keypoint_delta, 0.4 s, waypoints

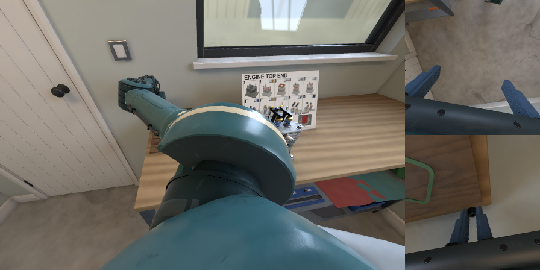R -271 405 749, -8 88 47, -99 -1 -16, 13. L -459 230 -36, 0 100 0, -22 0 -98, 110. Base. Head -77 40. Camera 454, 0 64 77, 100 0 0

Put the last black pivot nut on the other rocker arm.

R627438431494499499519499505 L500500500 B500500500 E501500
